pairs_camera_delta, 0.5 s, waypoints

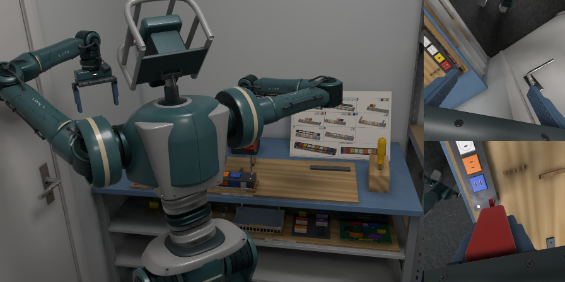R 145 -13 1681, 6 91 40, 29 -40 87, 42. L -373 -119 1462, 6 92 38, -87 23 -44, 110. Base. Camera 836, -6 -92 -38

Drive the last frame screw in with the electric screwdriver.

R: position x=+0 y=+9 z=+2 rotation rx=-1.6 ry=+0.5 rz=+0.4 grip=-10 | L: position x=+1 y=+0 z=+1 rotation rx=-0.1 ry=+0.0 rz=+0.0 | base forward=+0 left=+0 turn_left=+0.0
